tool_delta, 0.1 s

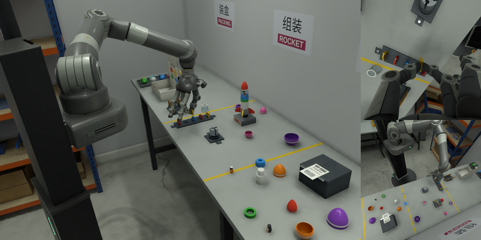R -16 640 1353, -3 100 -5, -71 -5 -70, 0, tips 0 -11 175, 30 101 174, 0 9 177, -30 101 174. Camera 742, -4 46 89, 100 10 0

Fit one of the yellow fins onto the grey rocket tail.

R535511496498503467500t500528483i500498501m500457470r500498501
